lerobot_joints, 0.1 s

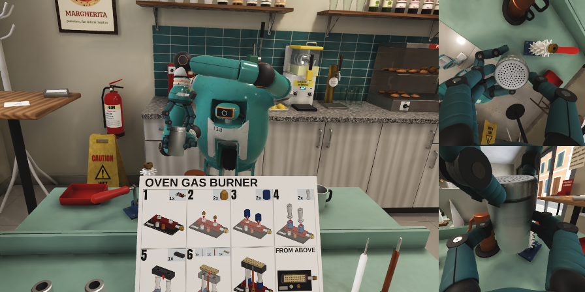R joints 15 17 -30 132 -46 -54 137, 490 -146 196, 99 -2 11, -3 -100 3, 52, tips 0 -35 145, 12 34 146, -12 35 146. L joints 118 14 -71 68 -90 93 38, 470 -146 259, 27 -2 -96, 73 -65 22, 52, tips 0 35 145, 12 -35 147, -12 -33 146. Torso joints 479. Base. Camera 1465 152 570, -93 -13 -35, -15 99 4
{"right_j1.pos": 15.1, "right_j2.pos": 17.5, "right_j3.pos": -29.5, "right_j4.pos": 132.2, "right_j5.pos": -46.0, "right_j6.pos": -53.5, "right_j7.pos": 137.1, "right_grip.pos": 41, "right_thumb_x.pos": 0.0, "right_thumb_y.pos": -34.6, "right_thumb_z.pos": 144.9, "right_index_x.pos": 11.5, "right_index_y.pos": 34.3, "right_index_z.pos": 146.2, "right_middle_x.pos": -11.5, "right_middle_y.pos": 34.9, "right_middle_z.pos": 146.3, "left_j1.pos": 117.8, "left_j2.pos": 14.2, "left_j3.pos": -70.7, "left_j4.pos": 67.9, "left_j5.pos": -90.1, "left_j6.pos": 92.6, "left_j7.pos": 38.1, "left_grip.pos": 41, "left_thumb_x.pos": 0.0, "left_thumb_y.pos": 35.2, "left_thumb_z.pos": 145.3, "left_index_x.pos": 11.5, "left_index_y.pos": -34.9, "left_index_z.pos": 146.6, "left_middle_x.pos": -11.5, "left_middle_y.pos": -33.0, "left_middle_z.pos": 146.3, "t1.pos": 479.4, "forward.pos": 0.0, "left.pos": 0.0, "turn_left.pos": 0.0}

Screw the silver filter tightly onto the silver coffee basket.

{"right_j1.pos": 15.0, "right_j2.pos": 17.6, "right_j3.pos": -29.4, "right_j4.pos": 132.2, "right_j5.pos": -46.0, "right_j6.pos": -53.3, "right_j7.pos": 137.3, "right_grip.pos": 30, "right_thumb_x.pos": 0.0, "right_thumb_y.pos": -9.1, "right_thumb_z.pos": 137.5, "right_index_x.pos": 11.5, "right_index_y.pos": 14.1, "right_index_z.pos": 141.5, "right_middle_x.pos": -11.5, "right_middle_y.pos": 13.4, "right_middle_z.pos": 141.5, "left_j1.pos": 117.9, "left_j2.pos": 14.1, "left_j3.pos": -71.0, "left_j4.pos": 67.6, "left_j5.pos": -90.0, "left_j6.pos": 92.6, "left_j7.pos": 11.4, "left_grip.pos": 30, "left_thumb_x.pos": 0.0, "left_thumb_y.pos": 19.3, "left_thumb_z.pos": 142.2, "left_index_x.pos": 11.5, "left_index_y.pos": -21.4, "left_index_z.pos": 144.4, "left_middle_x.pos": -11.5, "left_middle_y.pos": -21.9, "left_middle_z.pos": 144.2, "t1.pos": 479.4, "forward.pos": 0.2, "left.pos": 0.2, "turn_left.pos": 0.0}
